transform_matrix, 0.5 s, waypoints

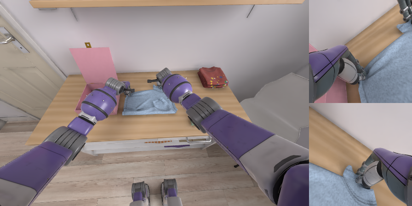R 689 -86 756, 5 0 -100, 100 -6 5, 0, tips 14 38 124, 21 50 125, 3 46 125, -13 46 122. L 634 131 756, 5 -1 -100, -100 7 -5, 0, tips 14 -38 124, 21 -43 123, 4 -48 126, -13 -47 122. Base. Head -5 55. Camera 155 -6 1308, 57 -5 -82, -9 -100 0
right matrix: 0.063 0.997 0.055 0.689 0.998 -0.063 -0.002 -0.086 0.001 0.055 -0.998 0.756; gripper: 0.000; thumb: 0.014 0.038 0.124; index: 0.021 0.050 0.125; middle: 0.003 0.046 0.125; ring: -0.013 0.046 0.122
left matrix: -0.067 -0.997 0.049 0.634 -0.998 0.066 -0.008 0.131 0.005 -0.049 -0.999 0.756; gripper: 0.000; thumb: 0.014 -0.038 0.124; index: 0.021 -0.043 0.123; middle: 0.004 -0.048 0.126; ring: -0.013 -0.047 0.122
base: 0.000 0.000 0.000
head: -0.086 0.961

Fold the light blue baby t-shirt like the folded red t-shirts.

right matrix: 0.064 0.997 0.052 0.682 0.998 -0.063 -0.005 -0.087 -0.001 0.052 -0.999 0.775; thumb: 0.021 0.079 0.100; index: 0.018 0.024 0.111; middle: 0.005 0.034 0.118
left matrix: -0.065 -0.997 0.045 0.629 -0.998 0.065 -0.008 0.132 0.005 -0.045 -0.999 0.766; thumb: 0.022 -0.079 0.100; index: 0.017 -0.023 0.110; middle: 0.005 -0.034 0.117; ring: -0.013 -0.047 0.121
